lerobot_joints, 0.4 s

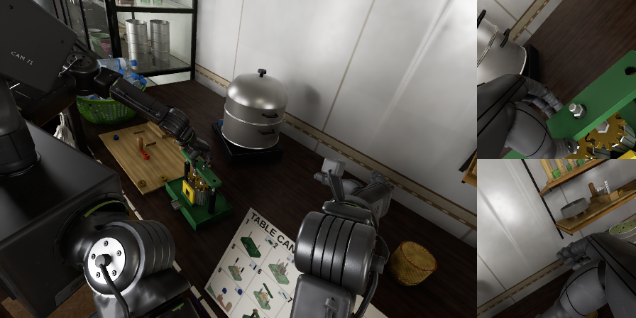R joints 136 124 -81 136 81 -67 92, 341 -442 495, 81 48 -33, 53 -84 10, 81, tips 13 -10 103, 18 89 104, 3 90 105, -11 90 102, -24 88 86. L joints 102 22 -111 104 62 -56 72, 526 -11 187, -3 2 -100, -92 38 4, 32, tips 13 -18 104, 21 -62 105, 7 -62 105, -9 -36 47, -19 -35 42. Torso joints 684. Base. Camera -58 -408 752, 74 32 -59, 49 -86 14
{"right_j1.pos": 135.8, "right_j2.pos": 123.7, "right_j3.pos": -80.8, "right_j4.pos": 136.2, "right_j5.pos": 81.4, "right_j6.pos": -66.8, "right_j7.pos": 92.1, "right_grip.pos": 100, "right_thumb_x.pos": 12.5, "right_thumb_y.pos": -10.4, "right_thumb_z.pos": 103.3, "right_index_x.pos": 17.7, "right_index_y.pos": 89.0, "right_index_z.pos": 104.3, "right_middle_x.pos": 3.3, "right_middle_y.pos": 89.6, "right_middle_z.pos": 105.3, "right_ring_x.pos": -10.5, "right_ring_y.pos": 89.9, "right_ring_z.pos": 102.2, "right_little_x.pos": -23.7, "right_little_y.pos": 87.9, "right_little_z.pos": 85.8, "left_j1.pos": 102.3, "left_j2.pos": 22.2, "left_j3.pos": -111.2, "left_j4.pos": 104.0, "left_j5.pos": 62.1, "left_j6.pos": -56.1, "left_j7.pos": 71.8, "left_grip.pos": 39, "left_thumb_x.pos": 13.5, "left_thumb_y.pos": -18.0, "left_thumb_z.pos": 104.5, "left_index_x.pos": 20.6, "left_index_y.pos": -62.0, "left_index_z.pos": 105.2, "left_middle_x.pos": 6.5, "left_middle_y.pos": -62.3, "left_middle_z.pos": 105.2, "left_ring_x.pos": -9.0, "left_ring_y.pos": -35.9, "left_ring_z.pos": 46.8, "left_little_x.pos": -18.5, "left_little_y.pos": -34.8, "left_little_z.pos": 42.4, "t1.pos": 684.5, "forward.pos": 0.0, "left.pos": 0.0, "turn_left.pos": 0.0}

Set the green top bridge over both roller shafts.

{"right_j1.pos": 135.8, "right_j2.pos": 123.9, "right_j3.pos": -80.7, "right_j4.pos": 136.3, "right_j5.pos": 81.5, "right_j6.pos": -66.8, "right_j7.pos": 92.0, "right_grip.pos": 100, "right_thumb_x.pos": 12.5, "right_thumb_y.pos": -10.3, "right_thumb_z.pos": 103.3, "right_index_x.pos": 17.8, "right_index_y.pos": 89.0, "right_index_z.pos": 104.3, "right_middle_x.pos": 3.3, "right_middle_y.pos": 89.6, "right_middle_z.pos": 105.3, "right_ring_x.pos": -10.6, "right_ring_y.pos": 89.9, "right_ring_z.pos": 102.2, "right_little_x.pos": -23.7, "right_little_y.pos": 87.8, "right_little_z.pos": 85.8, "left_j1.pos": 102.1, "left_j2.pos": 22.0, "left_j3.pos": -112.3, "left_j4.pos": 104.1, "left_j5.pos": 61.0, "left_j6.pos": -54.9, "left_j7.pos": 73.1, "left_grip.pos": 21, "left_thumb_x.pos": 18.5, "left_thumb_y.pos": -59.1, "left_thumb_z.pos": 84.4, "left_index_x.pos": 18.0, "left_index_y.pos": -39.5, "left_index_z.pos": 98.0, "left_middle_x.pos": 4.2, "left_middle_y.pos": -40.8, "left_middle_z.pos": 96.9, "left_ring_x.pos": -9.1, "left_ring_y.pos": -36.1, "left_ring_z.pos": 46.8, "left_little_x.pos": -18.3, "left_little_y.pos": -34.8, "left_little_z.pos": 42.3, "t1.pos": 684.9, "forward.pos": 0.1, "left.pos": 0.1, "turn_left.pos": 0.0}
